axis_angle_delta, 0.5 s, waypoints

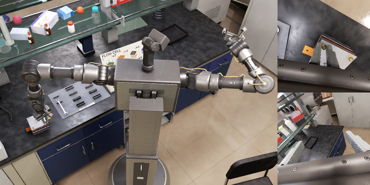R 404 -540 644, 93 -22 -29, -28 -94 -18, 110. L 57 681 91, 0 0 -100, -74 67 0, 14. Base. Camera -1045 56 1710, 65 -1 -76, 3 -100 3

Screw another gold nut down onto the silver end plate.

right position: 0.0 0.0 0.0
left position: 0.0 0.0 0.0; rotation: 0.00 0.00 -1.00 45.1; gripper: 0.9
base: 0.0 0.0 0.0
